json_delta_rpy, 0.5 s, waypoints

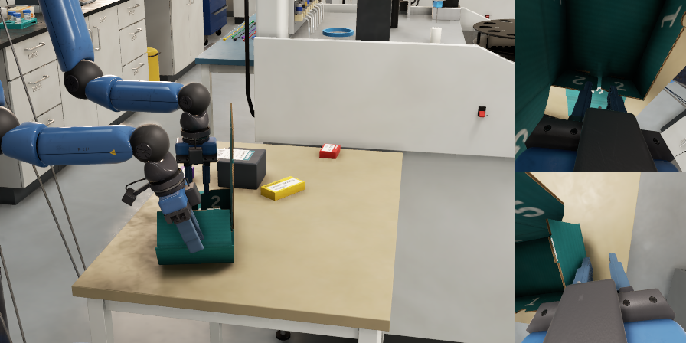R 551 -186 93, 33 10 -94, 26 -97 -1, 32. L 467 114 77, 0 0 -100, -97 -26 0, 30. Base. Camera 950 -1414 746, -20 91 -37, 98 21 -1

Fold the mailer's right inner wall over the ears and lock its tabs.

{"right": {"position": {"x": -8.0, "y": 40.3, "z": 10.0}, "rotation": {"roll": -0.2, "pitch": -1.9, "yaw": 0.0}, "grip": 0.70}, "left": {"position": {"x": 1.5, "y": 0.8, "z": -10.0}, "rotation": {"roll": -0.1, "pitch": 0.0, "yaw": 0.0}, "grip": 0.33}, "base": {"forward": 0.3, "left": 0.0, "turn_left": 0.0}}
